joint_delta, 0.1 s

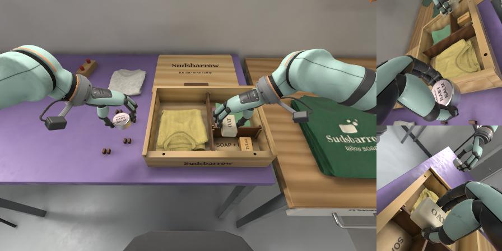R joints 68 68 -55 116 128 -63 -20, 428 -112 142, 0 15 -99, 0 99 15, 33, tips 13 16 105, 18 62 105, 4 62 105. L joints 57 77 -40 126 108 -70 21, 430 169 158, 0 0 -100, -50 86 0, 38, tips 12 -11 104, 18 -62 105, 4 -62 105. Torso joints 221. Base. Head 0 45. Camera 153 -5 515, 59 0 -81, 0 -100 0

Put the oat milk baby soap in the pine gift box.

R503498498500498500504485t501517496i499489498m500495498 L496503502499502503495485t501483497i500511497m500507498 B501482499 E501500
